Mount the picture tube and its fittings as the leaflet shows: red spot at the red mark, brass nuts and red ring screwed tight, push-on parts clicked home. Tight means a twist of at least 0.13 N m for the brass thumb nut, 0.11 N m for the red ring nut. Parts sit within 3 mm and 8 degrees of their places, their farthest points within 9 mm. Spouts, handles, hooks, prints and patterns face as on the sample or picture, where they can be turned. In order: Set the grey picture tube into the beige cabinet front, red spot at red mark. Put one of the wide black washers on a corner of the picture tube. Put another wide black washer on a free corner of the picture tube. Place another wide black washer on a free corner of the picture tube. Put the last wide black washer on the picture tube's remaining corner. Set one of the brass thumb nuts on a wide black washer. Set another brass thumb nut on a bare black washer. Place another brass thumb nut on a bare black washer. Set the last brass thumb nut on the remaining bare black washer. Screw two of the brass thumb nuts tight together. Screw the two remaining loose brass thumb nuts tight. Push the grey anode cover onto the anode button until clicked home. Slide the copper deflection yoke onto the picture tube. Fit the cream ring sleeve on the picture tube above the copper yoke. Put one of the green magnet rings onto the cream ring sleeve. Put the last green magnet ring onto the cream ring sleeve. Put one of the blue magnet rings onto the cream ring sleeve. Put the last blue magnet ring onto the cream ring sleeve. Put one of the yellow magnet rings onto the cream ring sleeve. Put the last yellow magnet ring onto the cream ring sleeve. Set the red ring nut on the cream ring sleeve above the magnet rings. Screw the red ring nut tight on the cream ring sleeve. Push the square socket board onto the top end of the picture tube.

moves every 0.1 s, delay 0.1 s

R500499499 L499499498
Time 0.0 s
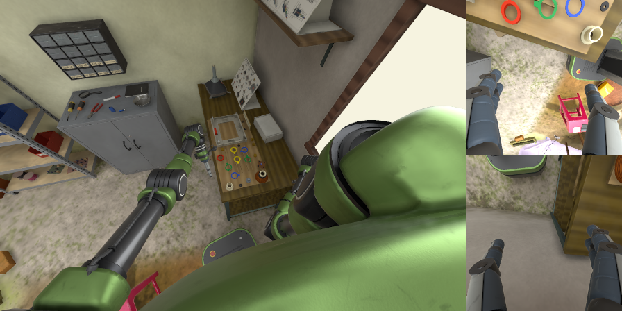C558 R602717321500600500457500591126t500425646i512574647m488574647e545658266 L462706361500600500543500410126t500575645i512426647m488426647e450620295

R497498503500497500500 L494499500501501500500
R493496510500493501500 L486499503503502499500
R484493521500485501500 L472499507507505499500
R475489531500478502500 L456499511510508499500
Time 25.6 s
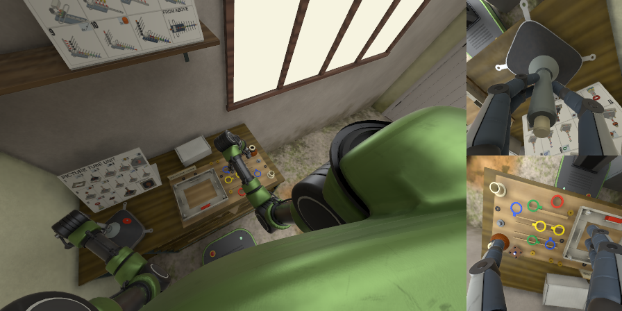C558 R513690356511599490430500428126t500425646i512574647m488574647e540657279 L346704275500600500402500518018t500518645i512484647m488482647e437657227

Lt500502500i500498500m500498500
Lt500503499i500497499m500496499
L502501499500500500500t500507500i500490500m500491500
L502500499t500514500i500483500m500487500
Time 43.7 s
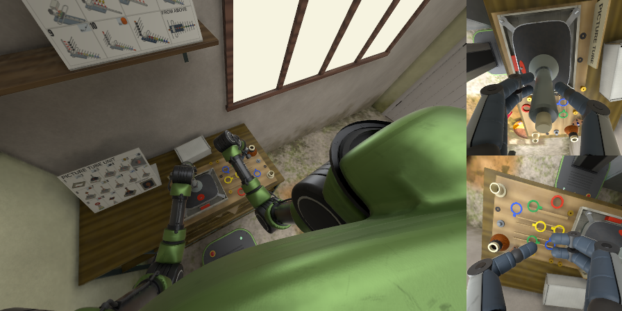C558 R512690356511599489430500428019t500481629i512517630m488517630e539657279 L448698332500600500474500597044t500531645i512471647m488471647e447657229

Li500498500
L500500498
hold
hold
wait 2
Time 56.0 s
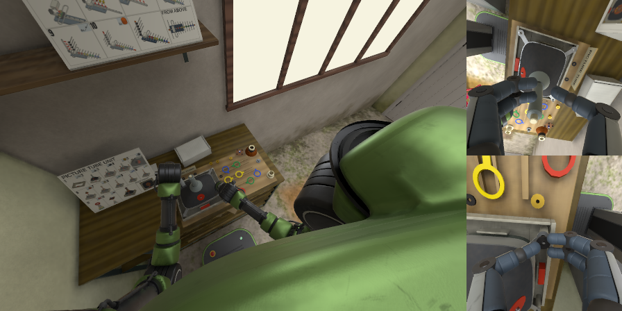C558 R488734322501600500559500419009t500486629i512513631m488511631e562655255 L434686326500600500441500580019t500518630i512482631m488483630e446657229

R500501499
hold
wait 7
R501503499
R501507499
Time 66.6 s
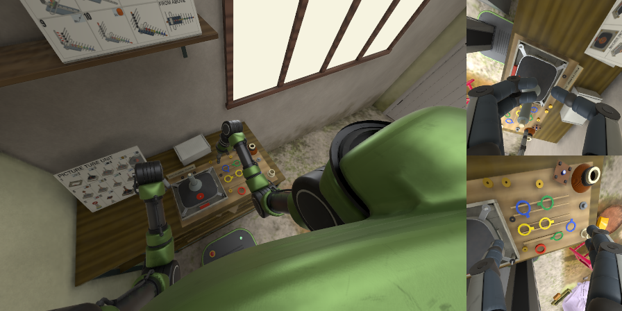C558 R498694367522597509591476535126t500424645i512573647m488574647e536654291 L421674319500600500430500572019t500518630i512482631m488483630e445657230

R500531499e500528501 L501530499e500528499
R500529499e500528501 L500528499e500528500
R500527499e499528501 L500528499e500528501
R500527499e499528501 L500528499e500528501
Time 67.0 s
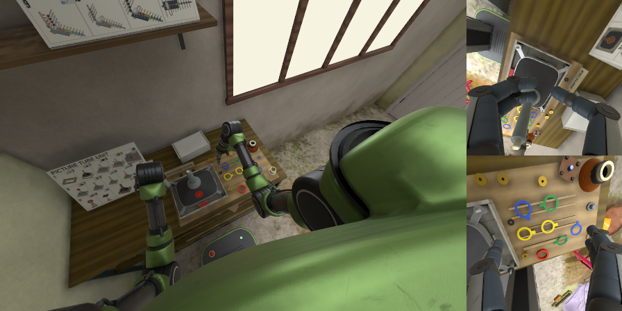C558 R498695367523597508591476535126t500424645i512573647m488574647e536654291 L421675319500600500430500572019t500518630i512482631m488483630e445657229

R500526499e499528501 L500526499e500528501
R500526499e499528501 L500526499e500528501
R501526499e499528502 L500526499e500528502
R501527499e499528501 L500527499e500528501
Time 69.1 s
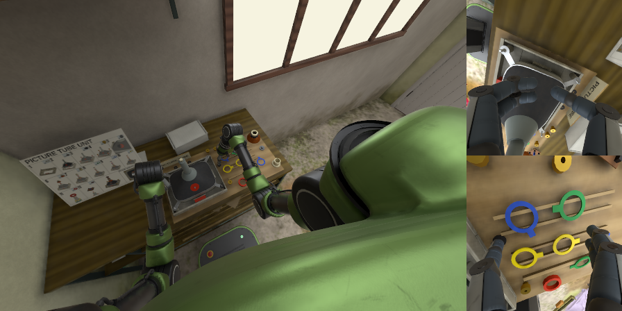C558 R499699367523597508591476535126t500424645i512573647m488574647e536654290 L421673319500600500430500572019t500518630i512482631m488483630e445657230

R500503499
hold
Rt500501500
hold
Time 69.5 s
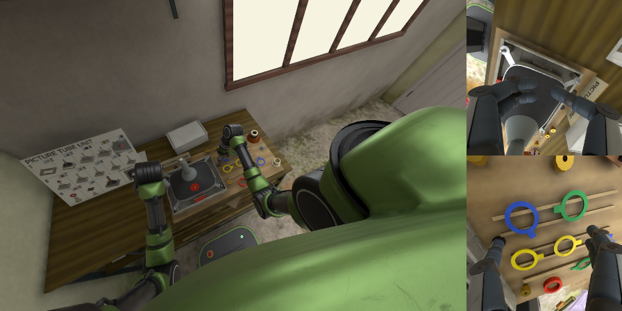C558 R499700367522597508591477535126t500425645i512573647m488574647e537654290 L421673319500600500430500572019t500518630i512482631m488483630e445657231

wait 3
R498502500
R495502501t500500501
R493502503
R492501506t500501501
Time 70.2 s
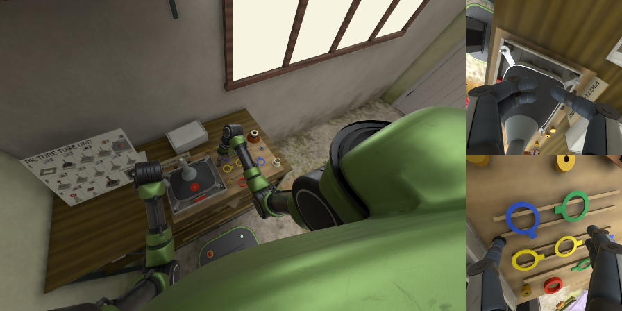C558 R498700368521597508591477535126t500424645i512573647m488574647e536654291 L421673319500600500430500572019t500518630i512482631m488483630e445657231

R492502509
R493502511
R493502512t500502501
R494502512
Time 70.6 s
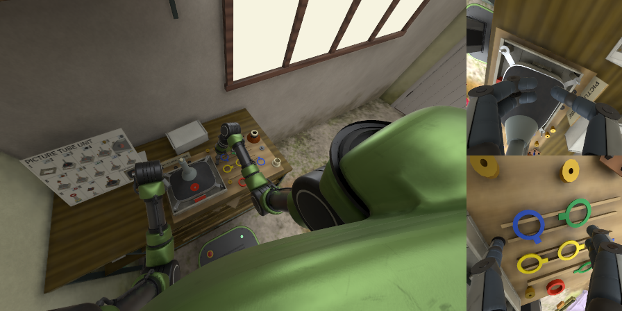C558 R495700370521597508591477535126t500424645i512573647m488574647e535653294 L421673319500600500430500572019t500518630i512482631m488483630e445657231

R494502513t500503501
R494501513
R494501513
R494502512
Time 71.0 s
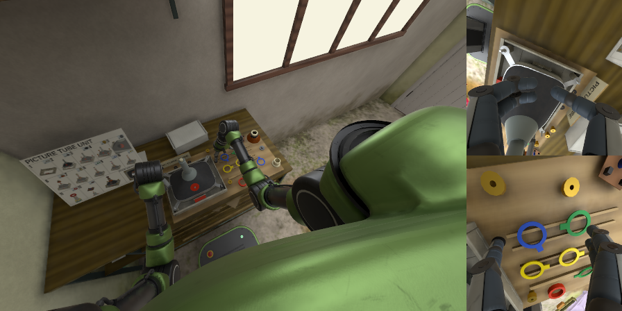C558 R493700375521597508591478535126t500425646i512573647m488574647e532651299 L421673319500600500430500572019t500518630i512482631m488483630e445657231

R494502513
R495502513t500502500
R498502515
R502502515
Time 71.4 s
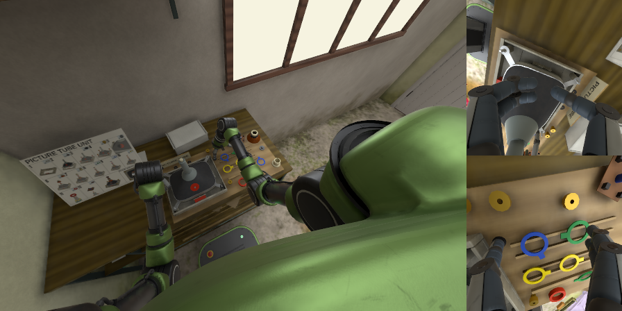C558 R491700379521597508591477535126t500425645i512573647m488574647e531650302 L421673319500600500430500572019t500518630i512482631m488483630e445657231

R507501515
R510501513
R513501512
R514501511t500503502
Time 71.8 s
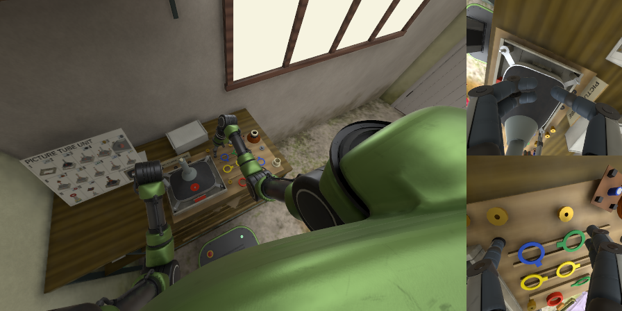C558 R493700384521597508591477535126t500424645i512573647m488574647e531648306 L421673319500600500430500572019t500518630i512482631m488483630e445657230

R514501512
R514501512t500504502
R513501511
R512502509t500504502
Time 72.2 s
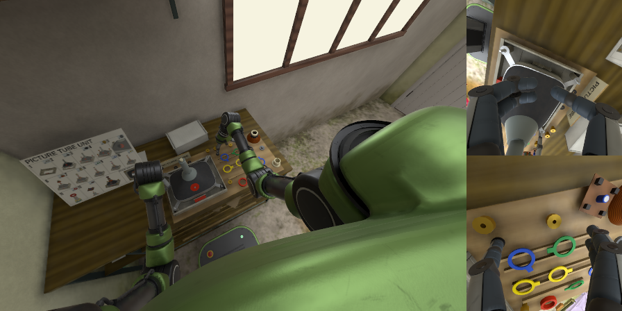C558 R496700387521597508591477535126t500424645i512573647m488574647e531647308 L421673319500600500430500572019t500518630i512482631m488483630e445657230

R509502506t500504502
hold
R503502501
Rt500504502
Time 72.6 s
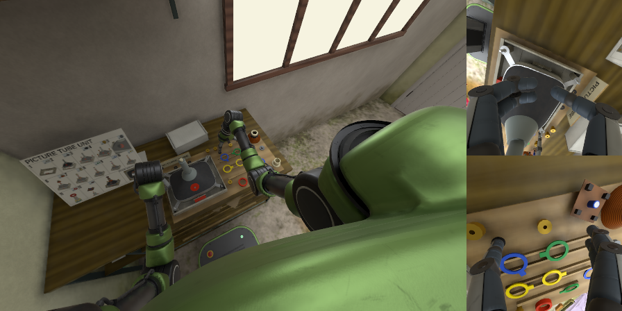C558 R499700390521597508591478535126t500424645i512573647m488574647e532646310 L421673319500600500430500572019t500518630i512482631m488483630e445657230

hold
hold
Rt500504501
R501501499
R501494499
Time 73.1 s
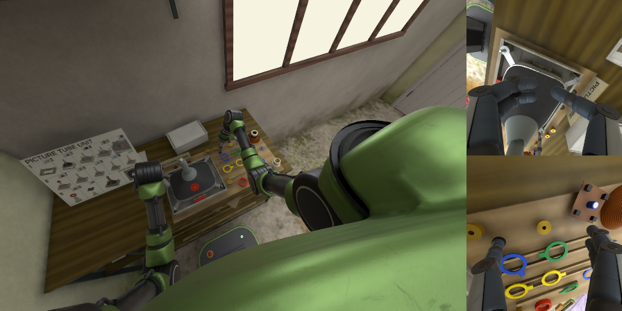C558 R499700390521597508591478535126t500425646i512573647m488574647e532646310 L421673319500600500430500572019t500518630i512482631m488483630e445657230

R501487499
R501482499
R501481499t500498499
R500485499t500497499
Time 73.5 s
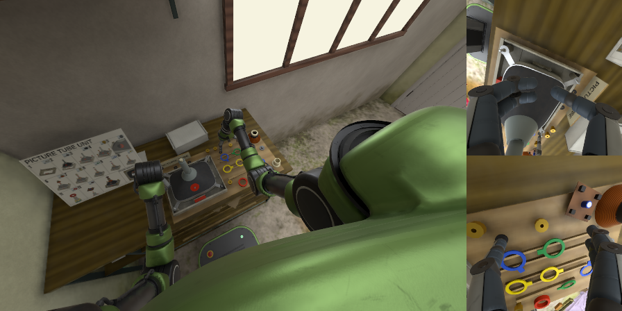C558 R500697390522597508591476535126t500428647i512573647m488574647e532646310 L421673319500600500430500572019t500518630i512482631m488483630e445657230

Rt500497499
R500495499
hold
hold
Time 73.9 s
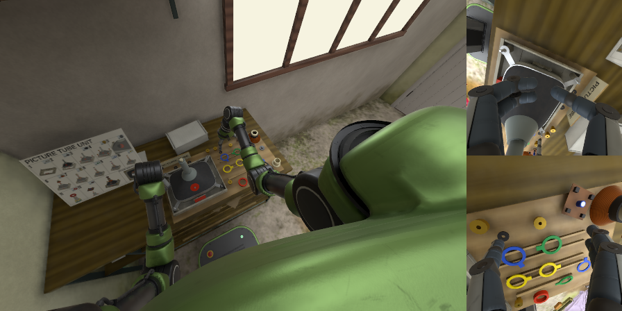C558 R500694390522597509591476535126t500425646i512573647m488574647e532646310 L421673319500600500430500572019t500518630i512482631m488483630e445657230

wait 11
R493499496499498502500t500508500i500492500m500492500
R486499493498495506500t500512500i500488500m500488500
R473499488495491511500t500511500i500489500m500489500
R464500484493489514500t500511499i500489499m500490499
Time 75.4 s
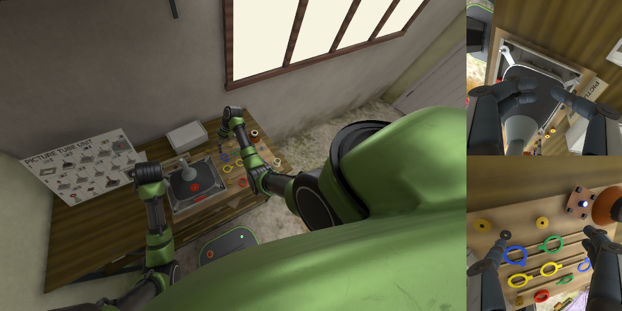C558 R497694389519598508590479538112t500434646i512564647m488564647e531646310 L421673319500600500430500572019t500518630i512482631m488483630e445657230

R462507483492488515500t500511500i500489500m500489500
R467515485493490513500t500511500i500489500m500489500
R478519490495493509500t500512500i500488499m500488500
R488517494t500511497i500488496m500489497
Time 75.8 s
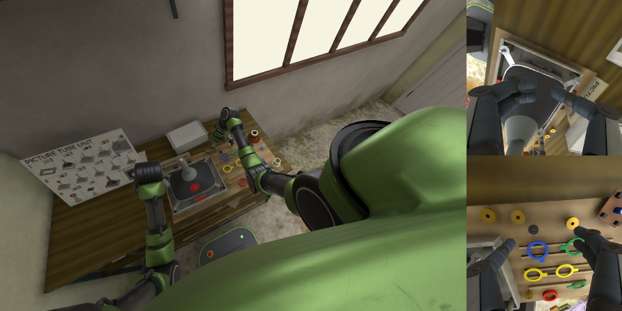C558 R487696384505600502587495548090t500446646i512552647m488553647e530645311 L421673319500600500430500572019t500518630i512482631m488483630e445657230

R496512497t500511492i500488490m500489492
R499507498t500513485i500487485m500487485
Rt500512487i500489488m500488487
Rt500511492i500490494m500489492
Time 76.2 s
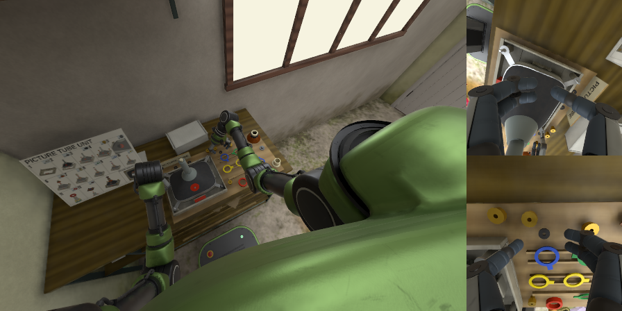C558 R483701383501600500586500551053t500464635i512533634m488534636e529645311 L421673319500600500430500572019t500518630i512482631m488483630e445657230

Rt500511497i500490498m500490497
Rt500509499i500488500m500489499
Rt500502499i500499499m500499499
Rt500504498i500498499m500497499
